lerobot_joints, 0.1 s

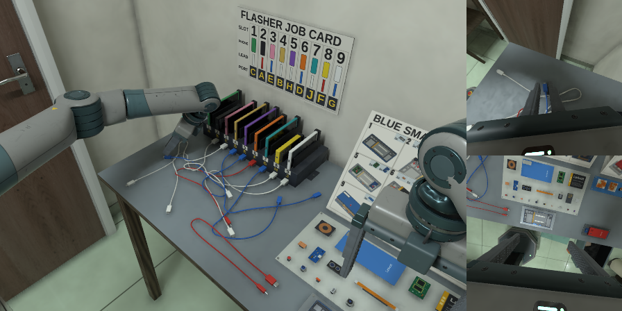R joints 91 57 -62 118 -75 115 -115, 490 -325 287, 0 0 -100, 0 -100 0, 128. L joints 80 30 -89 57 64 -109 144, 703 433 45, -25 51 -82, 88 47 2, 21. Torso joints 660. Base. Camera 156 -312 756, 59 50 -64, 64 -77 -1
{"right_j1.pos": 91.2, "right_j2.pos": 57.0, "right_j3.pos": -61.7, "right_j4.pos": 118.0, "right_j5.pos": -74.7, "right_j6.pos": 115.2, "right_j7.pos": -115.5, "right_grip.pos": 100, "left_j1.pos": 80.3, "left_j2.pos": 30.0, "left_j3.pos": -89.4, "left_j4.pos": 56.8, "left_j5.pos": 64.1, "left_j6.pos": -109.5, "left_j7.pos": 143.6, "left_grip.pos": 16, "t1.pos": 660.5, "forward.pos": 0.0, "left.pos": 0.0, "turn_left.pos": 0.0}

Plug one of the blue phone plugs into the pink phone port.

{"right_j1.pos": 91.2, "right_j2.pos": 57.0, "right_j3.pos": -61.7, "right_j4.pos": 117.9, "right_j5.pos": -74.8, "right_j6.pos": 115.2, "right_j7.pos": -115.5, "right_grip.pos": 100, "left_j1.pos": 79.4, "left_j2.pos": 28.2, "left_j3.pos": -89.2, "left_j4.pos": 52.0, "left_j5.pos": 64.6, "left_j6.pos": -108.5, "left_j7.pos": 141.0, "left_grip.pos": 16, "t1.pos": 660.4, "forward.pos": 0.0, "left.pos": 0.0, "turn_left.pos": 0.0}
